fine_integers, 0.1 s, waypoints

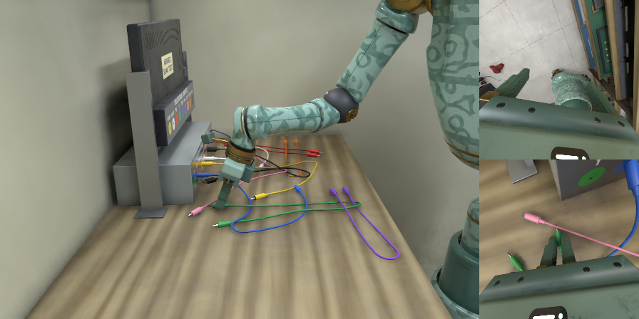R 429 -527 795, 20 -33 -92, -85 -52 0, 11. L 461 242 885, 0 0 -100, 0 -100 0, 110. Base. Camera 1176 180 1230, -72 -62 -31, -64 77 -5
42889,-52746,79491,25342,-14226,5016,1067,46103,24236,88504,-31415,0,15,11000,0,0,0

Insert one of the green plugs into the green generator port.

39397,-53794,84645,25376,-14210,4885,0,46122,24171,88484,-31413,2,8,11000,4,10,1
